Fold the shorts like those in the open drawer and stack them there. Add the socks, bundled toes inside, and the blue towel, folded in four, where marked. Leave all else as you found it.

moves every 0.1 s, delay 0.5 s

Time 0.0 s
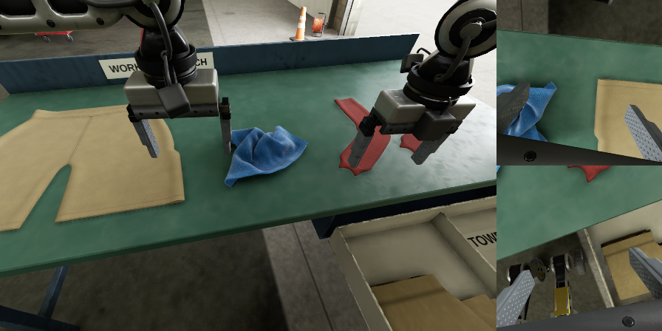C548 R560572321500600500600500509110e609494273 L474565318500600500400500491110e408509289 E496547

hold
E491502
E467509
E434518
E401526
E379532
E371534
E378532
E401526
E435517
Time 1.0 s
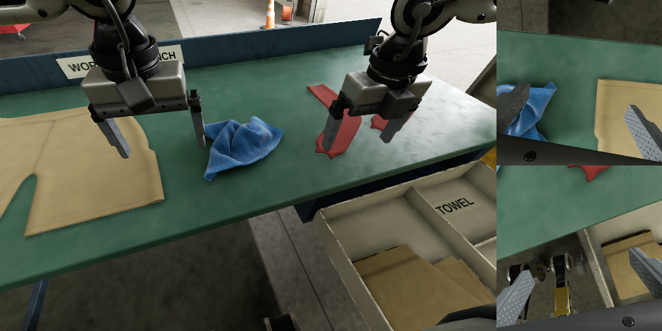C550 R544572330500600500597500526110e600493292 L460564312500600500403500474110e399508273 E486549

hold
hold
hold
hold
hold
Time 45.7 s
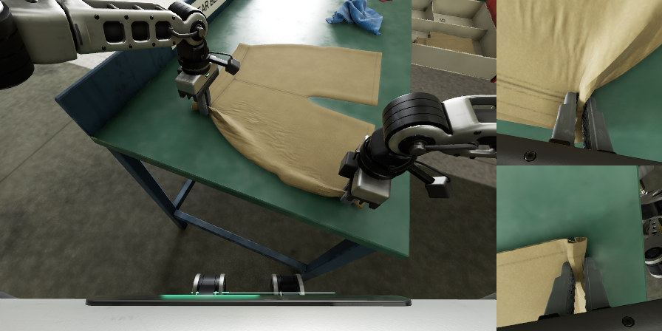C558 R550606299500600501464501407012e617534279 L468606361500600501464501407009e426530306 E500557

hold
R500502499 L499504499
hold
R501503500
hold
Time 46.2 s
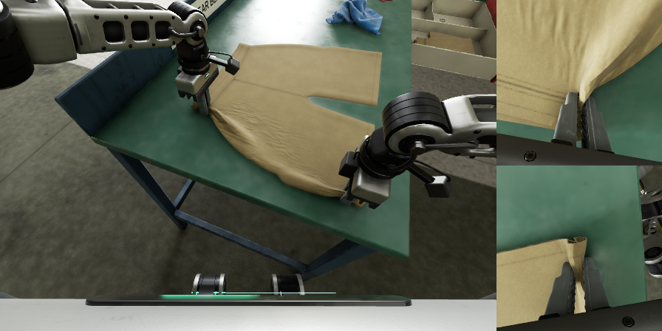C558 R550606299500600500464500407011e617534279 L468606361500600501464501407007e426530306 E500557

hold
R500497500499500500500 L498502498
R500489499498500500500 L497498496
R500481499497500501500 L496494495
R499474498496500501500 L496489493
R499472498496500501500 L496486492
R499473498496500502500 L496486492
R499473497495500502500 L496486492
R499473497495500502500 L496485491
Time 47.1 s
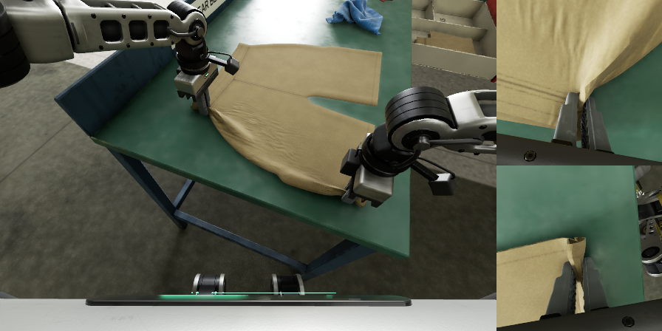C558 R550604299500600499464499407007e617533278 L468606360500600500464500407005e425530306 E500557

R499473496496500502500 L496484490
R499473495495500502500 L496484489
R498473495495500501500 L496484489
R498473496496500501500e499489501 L495484489499500500500
R498473496497500501500e499486500 L495483488
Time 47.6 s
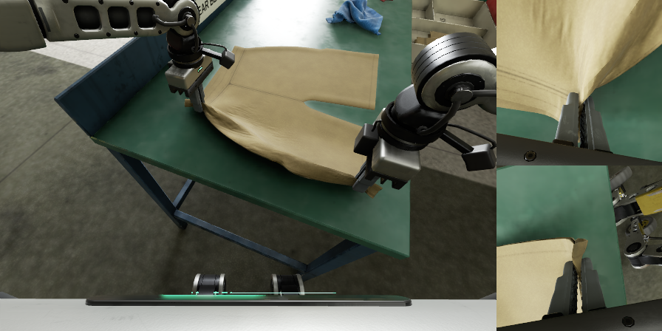C558 R549589297497600491464490407007e618528277 L466599356500600500464500407005e419525304 E500557

R498473496498500501500e499488500 L496483488
R498473496 L496482489
R499473496 L495482488
R498474495 L495482488
R498474495501500499500 L495482488
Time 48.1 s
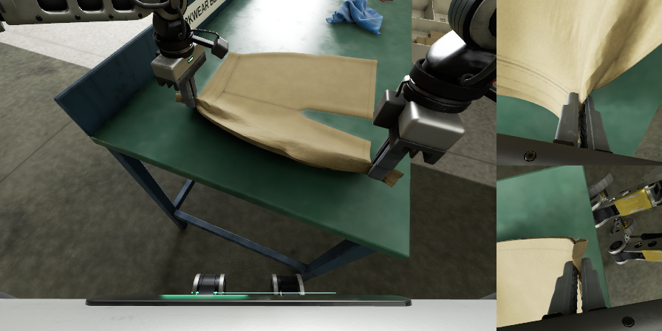C558 R549574295494598483464482408007e619523276 L464590350500600500464500407005e413519301 E500557

R498473495 L495481487
R498473495 L495480487
R498474494 L495480487
R498474494501500500500 L495480488
R498477495 L495482489
